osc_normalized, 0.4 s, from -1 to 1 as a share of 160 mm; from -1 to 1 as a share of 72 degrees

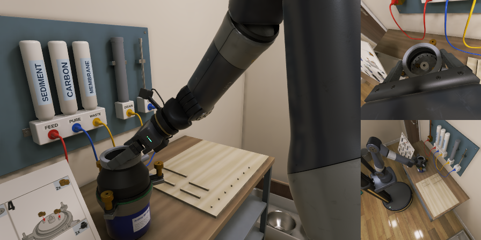R 537 -68 222, 69 44 -57, 54 -84 0, 98. Base. Camera 102 226 457, 61 -74 -29, -78 -63 -4

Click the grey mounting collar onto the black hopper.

[-0.004, 0.001, -0.058, 0.000, 0.000, 0.000, -0.62, 0.000, 0.000, 0.000]
